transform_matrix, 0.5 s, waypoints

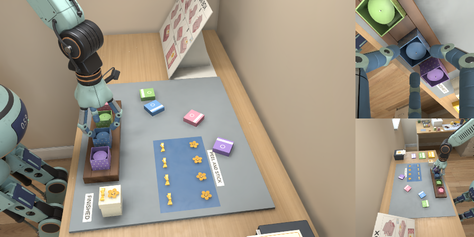R 346 -209 103, 1 -1 -100, 32 -95 1, 49, tips 0 -33 147, 28 16 147, -28 16 147. Base. Camera 429 -859 673, 15 74 -66, 98 -19 1
matrix: 0.947 0.321 0.008 0.346 0.321 -0.947 -0.008 -0.209 0.005 0.011 -1.000 0.103; gripper: 0.049; thumb: 0.000 -0.033 0.147; index: 0.028 0.016 0.147; middle: -0.028 0.016 0.147
base: 0.000 0.000 0.000

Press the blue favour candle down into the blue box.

matrix: 0.998 0.008 0.066 0.354 0.006 -1.000 0.027 -0.215 0.066 -0.026 -0.997 0.107; index: 0.029 0.017 0.147
